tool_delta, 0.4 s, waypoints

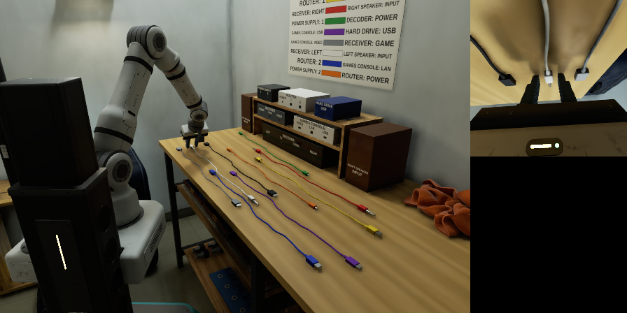R -213 471 1394, -26 82 51, -90 0 -44, 31. Base. Camera 491, -1 36 93, 100 3 0

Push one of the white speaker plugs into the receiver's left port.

R502500503500500500469 B500500500
